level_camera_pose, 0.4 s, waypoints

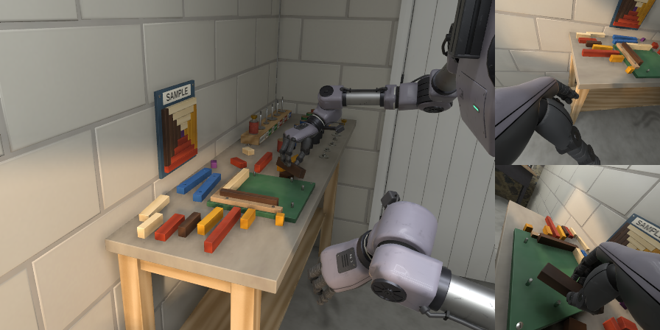R 153 464 1237, -25 96 -15, -83 -29 -48, 17, tips 15 28 124, 22 60 125, 5 60 125, -12 43 55, -28 40 51. L 201 457 643, 36 75 55, 93 -29 -22, 96, tips 15 12 123, 26 -105 124, 5 -106 125, -16 -106 122, -40 -102 103. Base. Camera 1387, 1 36 93, 100 -2 0
R538616559475596485417471452017t500500500i500500500m500500500r500500500l500500500 L550614411536575555593471478096t500500500i500500500m500500500r500500500l500500500 B500500500

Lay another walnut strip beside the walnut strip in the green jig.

R538616559475596485417471452002t501513496i499493498m500494497 B498502581
